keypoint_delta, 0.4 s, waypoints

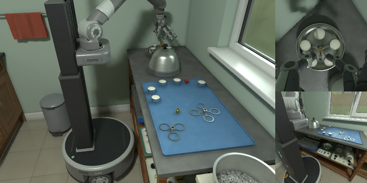R 200 559 1773, 10 98 14, 81 0 -58, 29, tips 0 -27 176, 30 124 157, 0 25 178, -30 125 157. Base. Camera 1508, -1 54 84, 100 2 0

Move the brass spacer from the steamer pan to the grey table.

R500550499513499492486499511t500510500i500499501m500492500r500501500 B500500500
